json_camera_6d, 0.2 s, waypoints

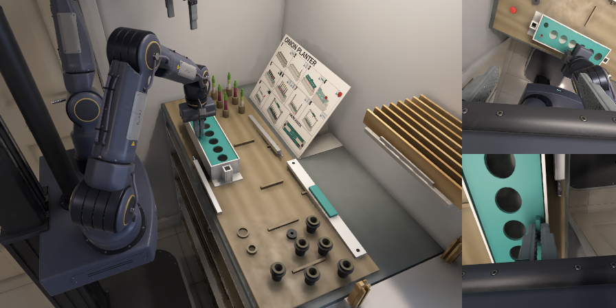R -109 -75 1181, 1 72 69, -93 26 -26, 5. L -150 -414 1048, 0 73 69, 66 52 -55, 110. Base. Camera 854, 0 -73 -69
{"right": {"position": [-0.109, -0.075, 1.181], "rotation": [0.367, 0.640, -0.675, -0.930, 0.257, -0.262], "gripper": 0.005}, "left": {"position": [-0.150, -0.414, 1.048], "rotation": [0.755, -0.450, 0.477, 0.656, 0.520, -0.547], "gripper": 0.110}, "base": [0.000, 0.000, 0.000]}

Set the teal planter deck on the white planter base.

{"right": {"position": [-0.109, -0.075, 1.181], "rotation": [0.381, 0.633, -0.674, -0.925, 0.269, -0.270], "gripper": 0.016}, "left": {"position": [-0.150, -0.414, 1.049], "rotation": [0.752, -0.456, 0.475, 0.659, 0.519, -0.545], "gripper": 0.110}, "base": [0.001, 0.001, 0.000]}
